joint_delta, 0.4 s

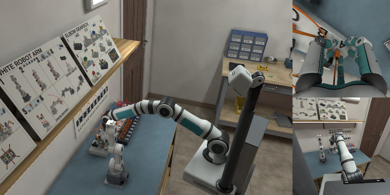R joints -15 57 63 1 55 -76, 746 191 64, 8 3 -100, -2 100 3, 43, tips 0 -28 146, 27 -8 146, 16 23 147, -21 24 146, -31 -8 147. Torso joints 622. Base. Camera -153 1164 1289, 44 -72 -53, -84 -55 5

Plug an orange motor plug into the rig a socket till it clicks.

R499522452499526507498t500500500i500500500m500500500r504499500l503499500 B500500500
